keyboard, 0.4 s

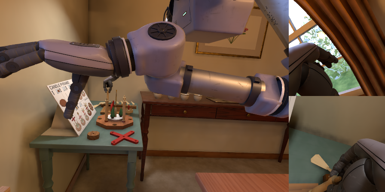R -288 247 1299, 0 100 0, -90 0 44, 12, tips 15 30 124, 21 58 126, 5 57 125, -11 40 64, -27 38 59. L -175 64 261, -61 79 -1, 76 58 29, 96, tips 15 12 123, 26 -105 124, 5 -106 125, -16 -106 122, -40 -102 103. Base. Camera 406, 2 20 98, 100 -7 0

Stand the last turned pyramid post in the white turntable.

R> r15 s2 x12 thumb 0 1 0 index 0 -1 -1 middle 0 -2 -1 ring 0 0 -4 little 0 0 -3
